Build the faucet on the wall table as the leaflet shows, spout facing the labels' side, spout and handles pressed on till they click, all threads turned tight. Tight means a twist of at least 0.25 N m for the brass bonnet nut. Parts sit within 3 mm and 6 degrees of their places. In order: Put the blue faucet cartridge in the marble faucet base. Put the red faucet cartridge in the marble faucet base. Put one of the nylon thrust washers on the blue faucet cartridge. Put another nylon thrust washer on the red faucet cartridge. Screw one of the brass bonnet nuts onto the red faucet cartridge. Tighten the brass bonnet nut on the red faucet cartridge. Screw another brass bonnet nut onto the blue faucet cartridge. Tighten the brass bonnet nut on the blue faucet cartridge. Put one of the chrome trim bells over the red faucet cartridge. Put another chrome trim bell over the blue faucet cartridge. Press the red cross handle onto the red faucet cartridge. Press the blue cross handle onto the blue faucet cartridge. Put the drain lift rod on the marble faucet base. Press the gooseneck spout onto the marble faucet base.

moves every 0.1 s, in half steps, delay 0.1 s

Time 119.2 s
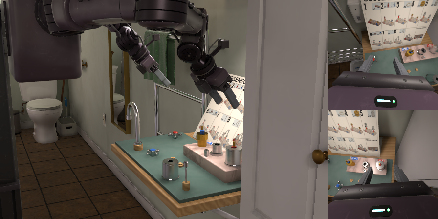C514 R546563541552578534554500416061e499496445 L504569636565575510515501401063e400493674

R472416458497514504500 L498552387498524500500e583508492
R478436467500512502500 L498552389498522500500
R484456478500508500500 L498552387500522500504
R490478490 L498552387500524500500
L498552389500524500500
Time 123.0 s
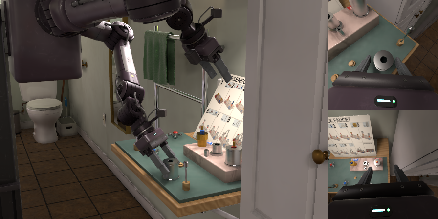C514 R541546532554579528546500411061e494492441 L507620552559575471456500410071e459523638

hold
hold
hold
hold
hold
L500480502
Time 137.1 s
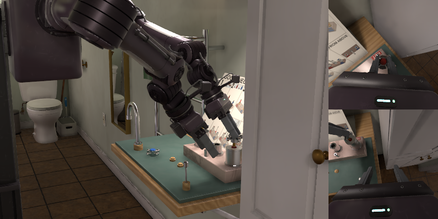C514 R531590509554582518532500405061e474501428 L557594554550584481465499406022e471509617

L496512501
L498508502
L498508502
L496508501
L496510501
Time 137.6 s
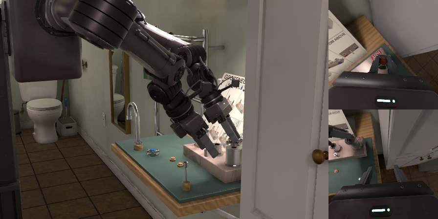C514 R531590509554582518532500405061e474501428 L557597554550584481465500406022e471511617

L496516501
L496520501
L496524501
L496528501
L498530502
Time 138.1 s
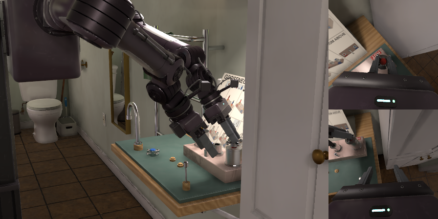C514 R530590509554582518532500405061e474501428 L557598554552583481465500406022e471512616

L498530502
L500500502500500500500
L498500502502500502500
hold
hold
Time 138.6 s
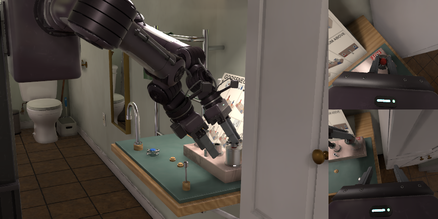C514 R531591509554582518532500405061e474502428 L557598554551584481465500406022e471512617

hold
hold
R498500500 L498500502500500500512
L498500502500500502500
hold
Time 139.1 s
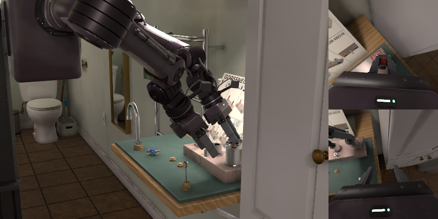C514 R531590509554582518532500405061e474501428 L557598554551584481465499406022e471511616

hold
L496500501
hold
L496498501
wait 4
L496498501
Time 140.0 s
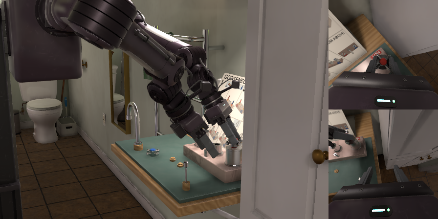C514 R531590509554582518532500405061e474501428 L557598554550584481465499406034e471512616

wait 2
R489504522500492500500 L496474501
R478510549500484498497 L494450507
R468518575502474498500 L487438536500494498500
R460524596504466499500 L476436569501486496500
R453526609505462497500 L469438592501482494500
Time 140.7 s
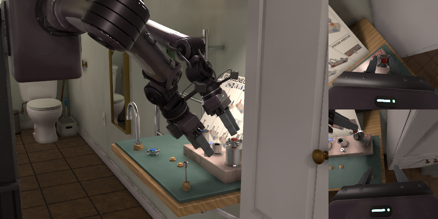C514 R527593519552582525543500410061e481503431 L556590557551584482467500406034e470507622

R450526614503460496500e579524561 L465440603499480494500
R451528612503458496495e579524573 L462440605499480494500
R451528612505458497493 L462440605499478494500
R449528610505458497500 L462442605501478494500
R449528610504458499500 L462440605501478494500
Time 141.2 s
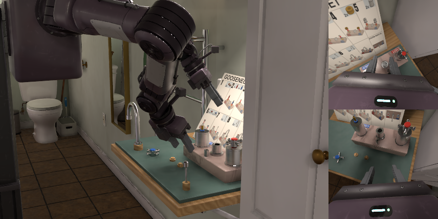C514 R514601550540580545574501432051e502510449 L547573584559581492485501401034e458498645

R449528610504460499500e550530596 L462440607499478496500e439470561
R449526610505460497495e541528600 L462442609499478496500e434470554
R449528612505458497500e530530602 L462442609501478494500
R449528608502458498500e522528602 L462442605501480494500
R453526601502462498500e513526597 L466444599499480494500
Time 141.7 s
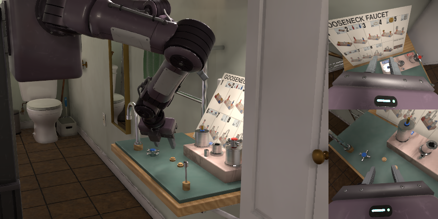C514 R501610581521577561594501466046e514519476 L537557614563577505506501400034e440490662

R457522591504466499500e505522587 L468448589499482496500
R466516567502474498500 L474460566500486498500
R479510541502482498497 L483474542502490498500
R491504516 L492486517
R498500502 L498494502
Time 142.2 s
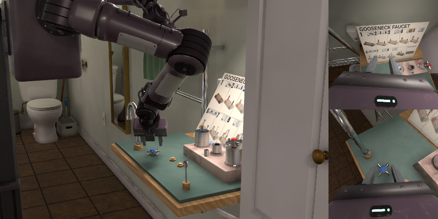C514 R491616603504575566600500494046e515524497 L529545636565575514521500402034e424487669

hold
hold
hold
hold
hold
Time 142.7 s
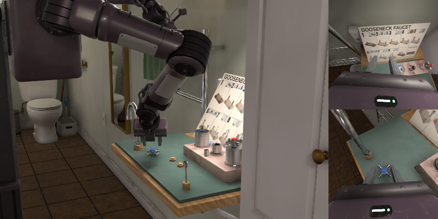C514 R490616604503575566600500495043e515524497 L529544636565575515521501402034e423487669

L499498496
R501500494 L501498494
L501498494
hold
hold
